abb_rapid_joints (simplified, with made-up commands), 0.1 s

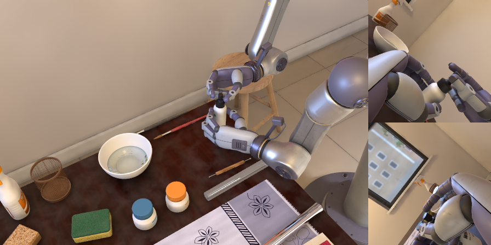R joints -12 66 96 146 62 -96, 590 174 163, 15 99 1, 99 -15 3, 5, tips 16 32 136, 24 70 138, 6 36 98, -11 30 87. L joints 18 51 125 -49 -74 68, 590 178 106, 34 -93 -12, -94 -34 -7, 30, tips 16 -27 137, 25 -74 138, 6 -74 138, -14 -73 133. Camera 531 990 901, 14 -69 -71, -99 -12 -7
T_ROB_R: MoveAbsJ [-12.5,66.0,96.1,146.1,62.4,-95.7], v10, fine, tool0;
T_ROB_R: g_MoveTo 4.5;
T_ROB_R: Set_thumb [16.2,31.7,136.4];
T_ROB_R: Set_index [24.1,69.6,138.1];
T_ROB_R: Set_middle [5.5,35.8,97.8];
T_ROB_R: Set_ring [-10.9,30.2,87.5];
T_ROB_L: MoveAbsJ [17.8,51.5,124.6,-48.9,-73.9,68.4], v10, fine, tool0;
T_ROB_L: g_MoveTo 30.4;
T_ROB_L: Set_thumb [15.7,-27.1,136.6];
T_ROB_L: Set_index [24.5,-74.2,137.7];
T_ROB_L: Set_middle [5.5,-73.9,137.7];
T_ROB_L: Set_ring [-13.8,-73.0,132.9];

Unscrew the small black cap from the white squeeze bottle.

T_ROB_R: MoveAbsJ [-10.8,66.5,90.1,134.9,59.0,-86.9], v500, fine, tool0;
T_ROB_R: g_MoveTo 4.3;
T_ROB_R: Set_thumb [16.2,31.6,136.4];
T_ROB_R: Set_index [24.3,69.2,138.1];
T_ROB_R: Set_middle [5.5,35.8,98.0];
T_ROB_R: Set_ring [-10.8,30.1,87.5];
T_ROB_L: MoveAbsJ [20.6,50.5,120.4,-60.0,-68.0,74.0], v500, fine, tool0;
T_ROB_L: g_MoveTo 15.5;
T_ROB_L: Set_thumb [17.8,-58.7,126.5];
T_ROB_L: Set_index [24.5,-61.8,134.3];
T_ROB_L: Set_middle [5.5,-59.5,131.4];
T_ROB_L: Set_ring [-13.7,-69.8,132.1];
